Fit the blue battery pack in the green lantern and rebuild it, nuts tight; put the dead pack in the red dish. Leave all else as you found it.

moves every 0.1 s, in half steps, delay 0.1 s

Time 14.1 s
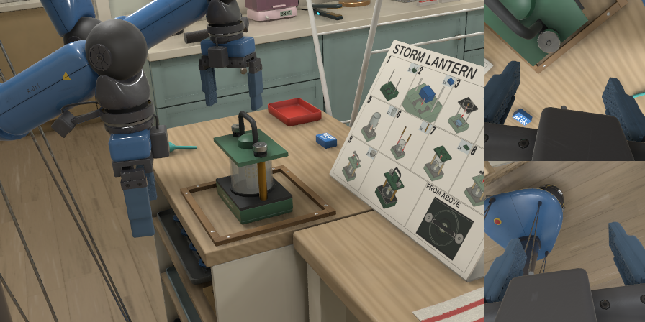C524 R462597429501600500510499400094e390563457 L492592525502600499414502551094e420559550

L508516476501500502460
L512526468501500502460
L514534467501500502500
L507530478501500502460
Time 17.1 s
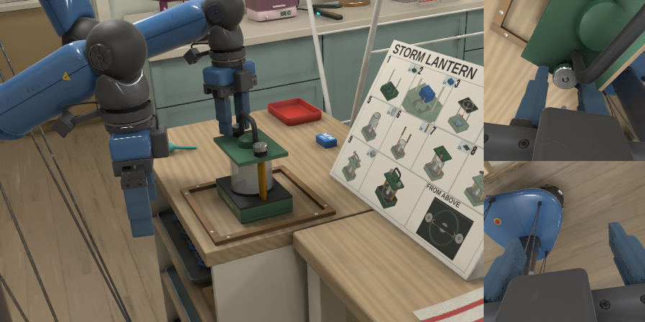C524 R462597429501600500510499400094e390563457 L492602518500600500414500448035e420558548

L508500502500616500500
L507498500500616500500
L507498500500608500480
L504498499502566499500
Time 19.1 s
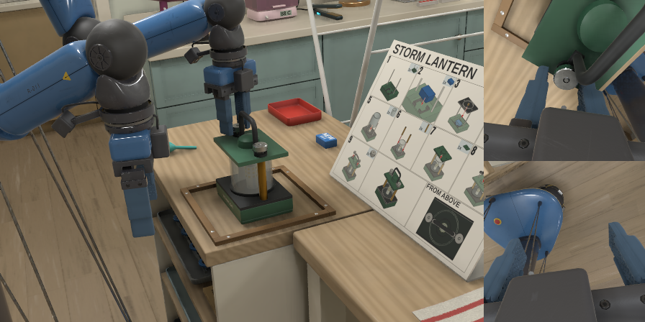C524 R462597429501600500510499400094e390563457 L493602518500600500414500448035e420558548

L508500502500616500500
L509500499500616500500
L509498499500608500480
L504498499500566500500
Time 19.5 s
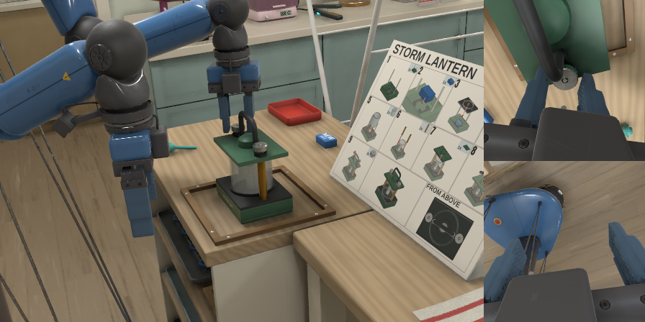C524 R462597428501600500510499400094e390563457 L494602518500600500406500533035e422558547

L500500500500514500500
L496500501500454500500
L492500503500406500500
L491498501500388500500
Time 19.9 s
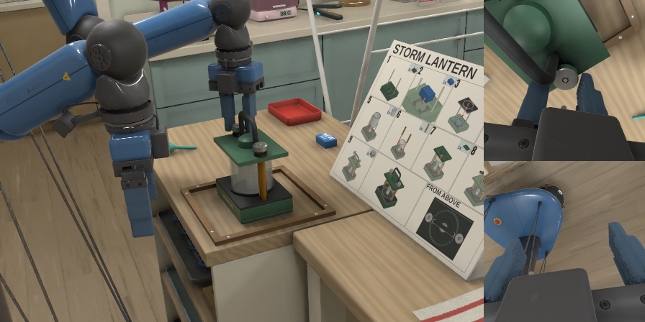C524 R462597428501600500510499400094e390563457 L494602518500600500404500527024e421558548

L490498500500386500500
L491498497500384500500
L492498496500384500491
L494498495500384500500
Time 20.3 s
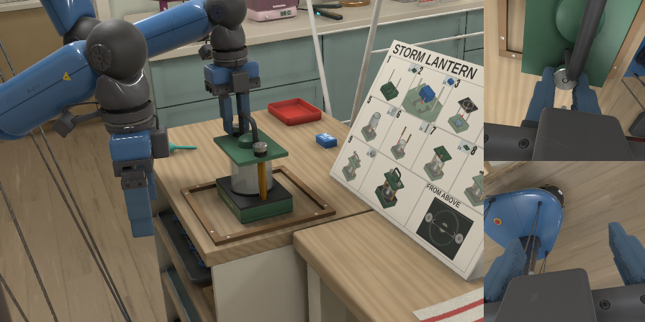C524 R462597429501600500510499400094e390563457 L492602518500600500419500442023e420559548

L495498493500392500512
L498498497500434500500
L500500500500486500500
L502500503500546500500
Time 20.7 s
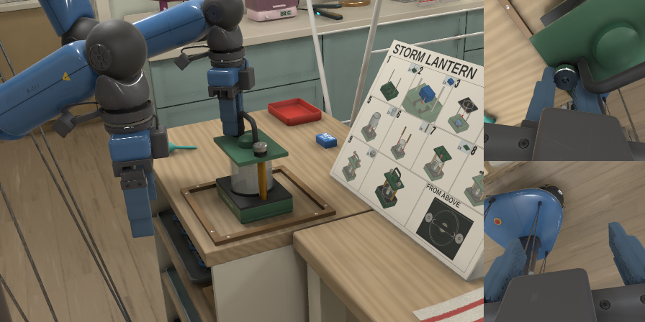C524 R462597428501600500510499400094e390563457 L492602517500600500467500406025e420559548

L503498508500594500500
L505498507500612500500
L506500505500614500500
L508500502500616500500
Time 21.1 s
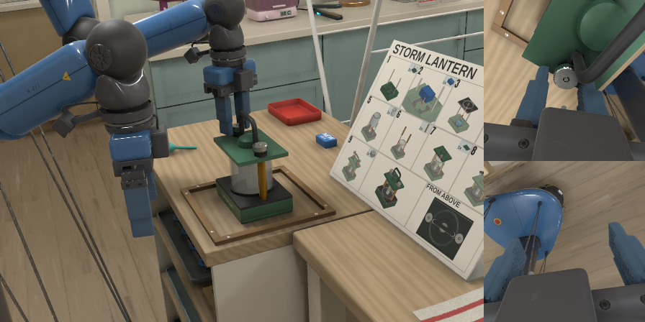C524 R462597429501600500510499400094e390563457 L492602518500600500415500448035e420558548

L508500502500616500500
L507500500500616500500
L509500499500608500480
L506498498500566500500
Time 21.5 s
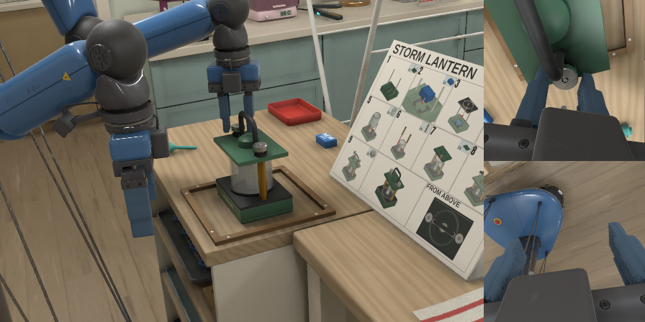C524 R462597428501600500510499400094e390563457 L494602518499600500406500533035e422558547

L500498500500514500500
L494500502502454499500
L492500503502408499500
L491500501500388500500
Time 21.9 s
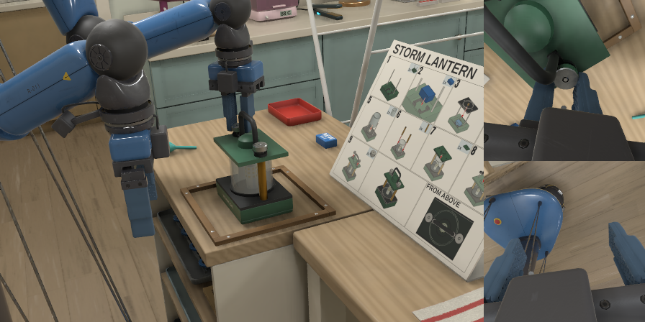C524 R462597428501600500510499400094e390563457 L494602518500600500404500527024e421558547

L490500500500384500500
L491500497500384500500
L492500496499384498500
L494500495499384498500
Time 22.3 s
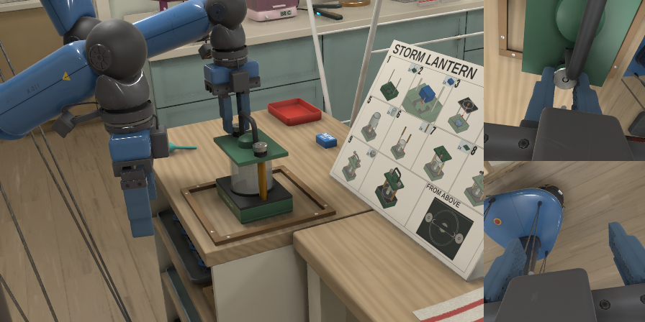C524 R462597428501600500510499400094e390563457 L492601518500600500418500442024e420559548

L495500493500392500500
L498500497500434500500
L499500498500478500500
L500500500500496500500
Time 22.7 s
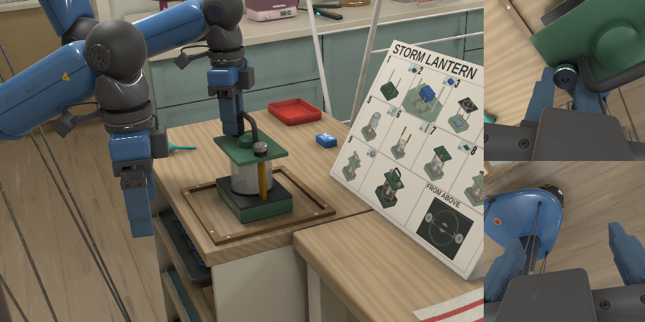C524 R462597428501600500510499400094e390563457 L491601517500600500467500406024e420559548

hold
L500500500500500500511
hold
L501500502500510500500
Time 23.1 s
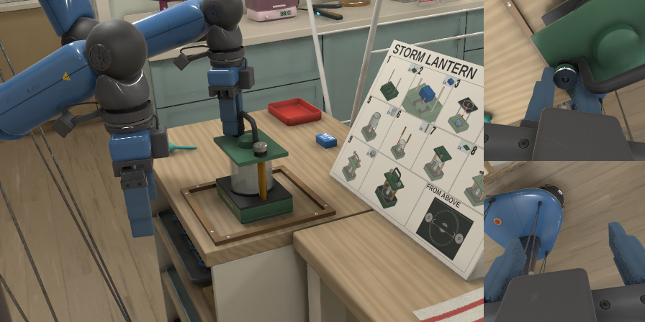C524 R462597428501600500510499400094e390563457 L491601516500600500468500405029e420559547

L503500505500550500500
L505500507500592500500
L506500505500610500500
L506500505500616500500
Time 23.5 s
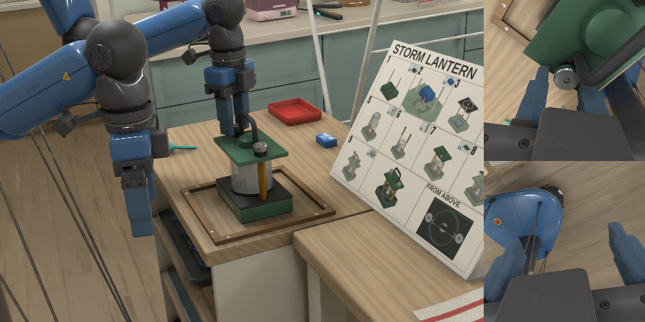C524 R462597429501600500510499400094e390563457 L493602518500600500421500439035e420558548

L507500503500616500500
L508500502500616500500
L510498500500616500500
L509498499500608500480
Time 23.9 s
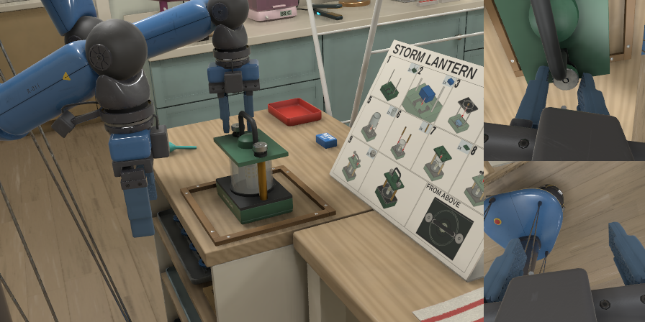C524 R462597428501600500510499400094e390563457 L494602518500600500403500523035e422558548

L503498498500566500500
L500500500502512499500
L496500501502454499500
L492500503500408500500
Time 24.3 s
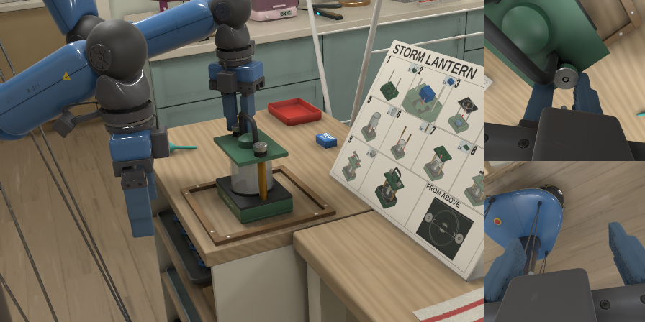C524 R462597429501600500510499400094e390563457 L495602518500600500407500536024e422558547

L491500501500388500500
L492500498500384500500
L492500496500384500500
L494500495500384500500
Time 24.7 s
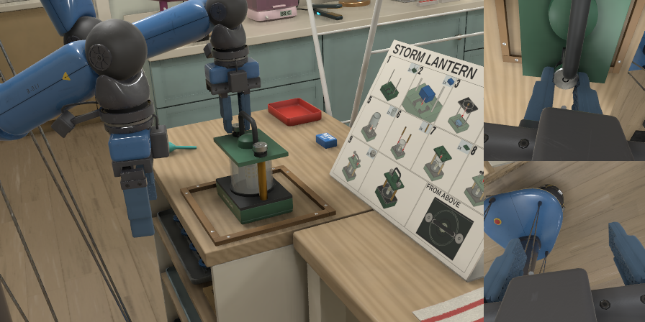C524 R462597429501600500510499400094e390563457 L493601518500600500412500452024e420558548

L495500493499384498500
L495500493499392498511
L499500496500434500500
L502500499500486500500
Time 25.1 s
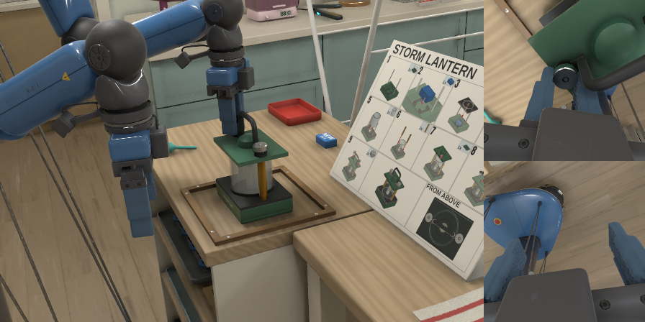C524 R462597428501600500510499400094e390563457 L491601517500600500467500406024e420559548

L503500505500546500500
L503500508500594500500
L506500505500612500500
L508500504500616500500
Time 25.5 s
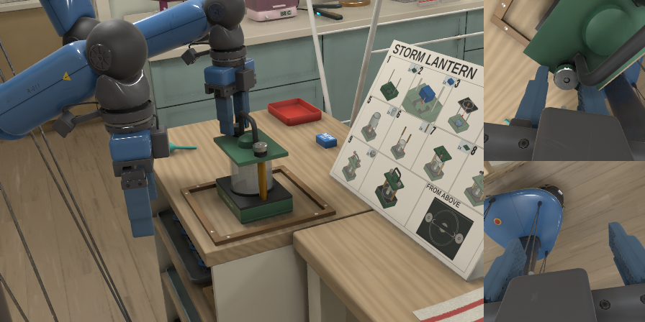C524 R462597429501600500510499400094e390563457 L492602518500600500421500439035e420558548

L508498504500616500500
L507500503500616500500
L507500500500616500500
L508498497500608500480
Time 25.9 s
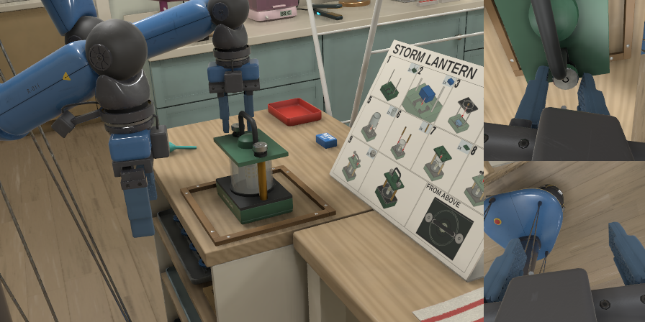C524 R462597428501600500510499400094e390563457 L494602518499600500403499524035e422558547

L506498498499564498500
L500500500499512498500
L494500502500454500500
L492500503500408500500
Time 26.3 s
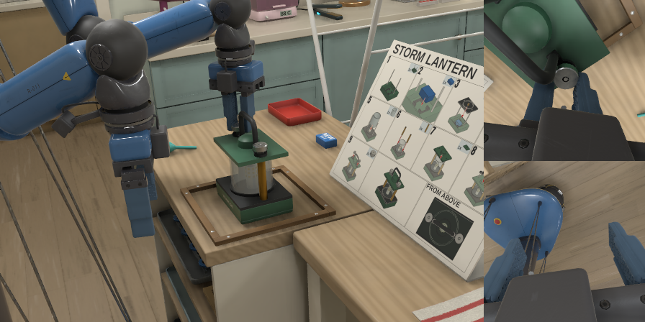C524 R462597428501600500510499400094e390563457 L495601518500600500407500536024e422558547

L491500501500388500500
L490500500500384500500
L491500497500384500500
L492500496500384500500
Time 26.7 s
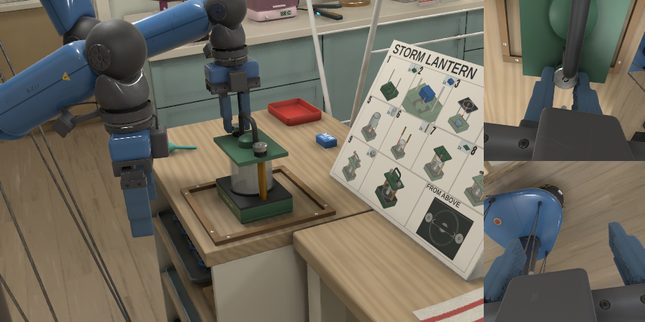C524 R462597428501600500510499400094e390563457 L493601518500600500412500452024e420559548

L495500493500384500500
L495500493500392500511
L499500496500434500500
L502500499500486500500
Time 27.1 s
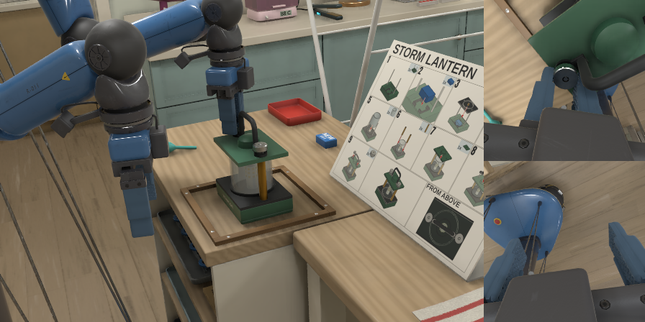C524 R462597428501600500510499400094e390563457 L491601517500600500467500406024e419559548

L503500505500546500500
L506500508500594500500
L507500507500612500500
L508500504500616500500
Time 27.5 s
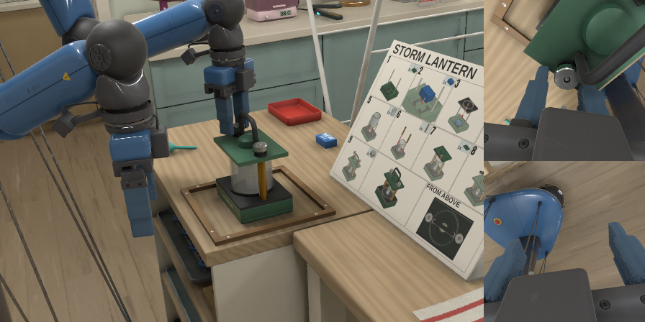C524 R462597429501600500510499400094e390563457 L493602518500600500421500439035e420559548

L507498503500616500500
L507498500500616500500
L507500500500616500500
L507500500502606499480
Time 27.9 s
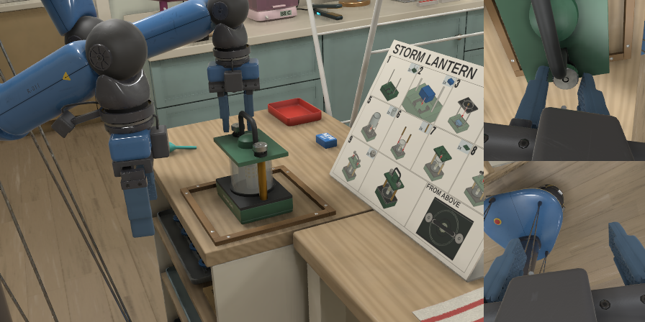C524 R462597428501600500510499400094e390563457 L494601518500600500403500523035e422558548

L506500498502566499500
L502500499500514500500
L496498501500454500500
L492498503500408500500
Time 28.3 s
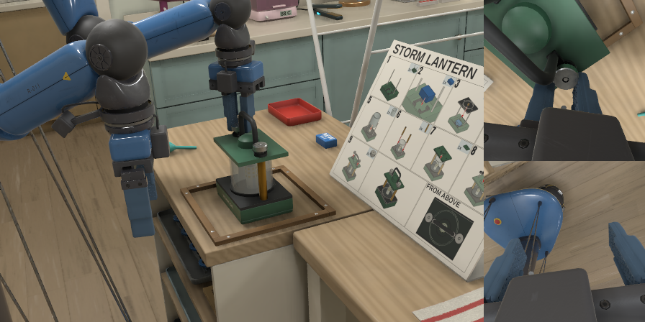C524 R462597428501600500510499400094e390563457 L495602518500600500407500536023e422558547

L491498501500388500500
L490498500500384500500
L491498497500384500490
L492498496500384500500
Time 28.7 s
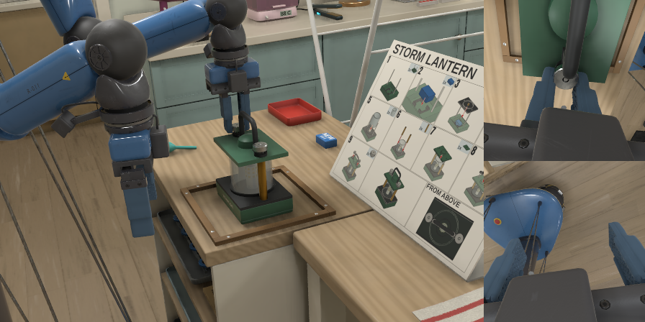C524 R462597428501600500510499400094e390563457 L493602518500600500412500452023e420558548

L494498495500384500500
L495498493500392500512
L499498496500434500500
L502498499500486500500
